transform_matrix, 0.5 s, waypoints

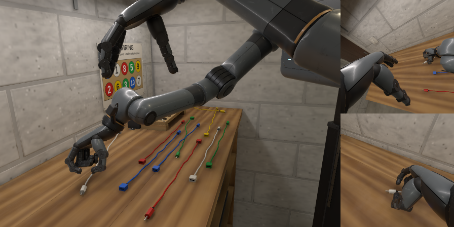R 740 4 905, 8 47 -88, 94 -34 -10, 12, tips 18 27 107, 26 66 109, 6 44 74, -13 41 66. L 587 153 1189, 0 0 -100, -100 0 0, 96, tips 17 13 122, 29 -106 123, 6 -107 125, -18 -107 121. Base. Camera 601 607 1226, -14 -95 -27, -99 15 -2
right matrix: 0.346 0.935 0.078 0.740 0.817 -0.341 0.466 0.004 0.462 -0.097 -0.881 0.905; gripper: 0.012; thumb: 0.018 0.027 0.107; index: 0.026 0.066 0.109; middle: 0.006 0.044 0.074; ring: -0.013 0.041 0.066
left matrix: 0.000 -1.000 -0.001 0.587 -1.000 0.000 -0.001 0.153 0.001 0.001 -1.000 1.189; gripper: 0.096; thumb: 0.017 0.013 0.122; index: 0.029 -0.106 0.123; middle: 0.006 -0.107 0.125; ring: -0.018 -0.107 0.121
base: 0.000 0.000 0.000

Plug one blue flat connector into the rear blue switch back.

right matrix: 0.345 0.936 0.074 0.733 0.817 -0.338 0.468 0.002 0.463 -0.101 -0.881 0.917; thumb: 0.018 0.026 0.107
left matrix: 0.000 -1.000 -0.001 0.587 -1.000 0.000 0.000 0.152 0.000 0.001 -1.000 1.189
